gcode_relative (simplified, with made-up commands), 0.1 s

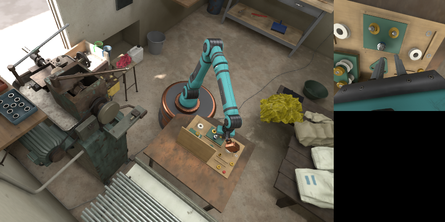R 498 443 894, 0 0 -100, -40 91 0, 28. Base. Camera 1303 383 2077, -52 -25 -82, -58 80 13

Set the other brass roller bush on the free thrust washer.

G91 G1 X12.1 Y11.3 Z-0.1 A0.0 B-0.4 C-4.0 S27.6
